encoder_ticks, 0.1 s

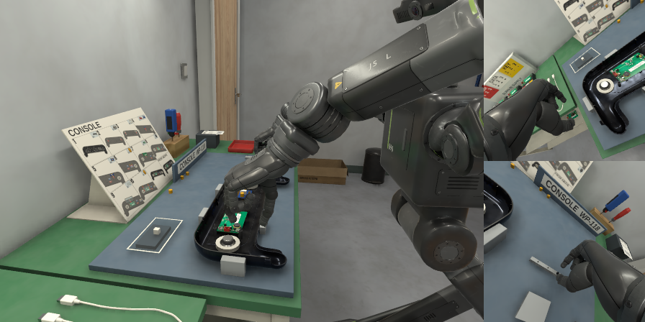R joints 100 83 -108 113 -119 47 -138, 464 -397 53, 3 0 -100, 100 0 3, 6, tips 15 32 124, 16 61 125, 6 44 75, -10 40 66, -22 39 59. L joints -9 130 5 128 79 -35 65, 419 309 167, 0 0 -100, -100 0 0, 25, tips 15 -19 125, 15 -74 126, 7 -44 74, -10 -40 66, -21 -39 60. Torso joints 273. Base. Camera 354 758 428, 16 -93 -32, -98 -17 1
3186,2988,820,3331,699,2588,479,6,15,32,124,16,61,125,6,44,75,-10,40,66,-22,39,59,1944,3532,2109,3508,2947,1652,2783,25,15,-19,125,15,-74,126,7,-44,74,-10,-40,66,-21,-39,60,273,0,0,2048

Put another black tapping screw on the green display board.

3165,2986,812,3328,669,2567,497,6,15,32,124,15,61,125,6,44,74,-10,40,66,-21,39,59,1944,3532,2109,3508,2947,1652,2783,25,15,-20,125,15,-75,126,7,-43,74,-10,-40,65,-21,-39,60,273,0,0,2048
